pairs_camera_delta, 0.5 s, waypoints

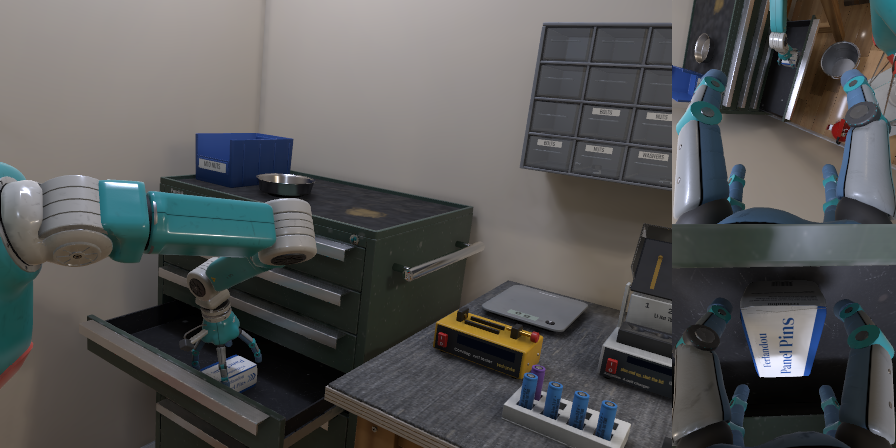R -236 298 1235, 7 88 46, -13 -45 88, 122, tips 0 -68 124, 66 0 124, 0 67 124, -66 0 124. L -652 -256 913, 55 70 45, 33 32 -89, 126, tips 0 73 123, 73 0 123, 0 -73 123, -73 0 123. Camera 1227, 9 -97 -23

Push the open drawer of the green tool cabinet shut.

R: position x=-50 y=-63 z=-64 rotation rx=+0.8 ry=+0.2 rz=-0.9 grip=+4 thumb thumb_x=+0 thumb_y=-5 thumb_z=-1 index index_x=+7 index_y=+0 index_z=-1 middle middle_x=+0 middle_y=+6 middle_z=-1 ring ring_x=-7 ring_y=+0 ring_z=-1 | L: position x=+0 y=+0 z=+0
